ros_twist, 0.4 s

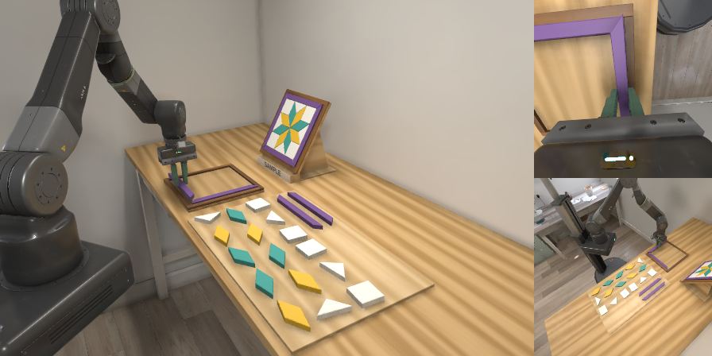R 604 58 49, 0 0 -100, -80 60 0, 18. Base. Camera -387 -709 584, 83 39 -40, 41 -91 -4

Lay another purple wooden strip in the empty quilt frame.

twist: {linear: {x: -0.002, y: -0.004, z: -0.003}, angular: {x: 0.00, y: 0.00, z: 0.00}}
gripper: {position: 0.000}
cmd_vel: {linear: {x: 0.000, y: 0.000}, angular: {z: 0.000}}
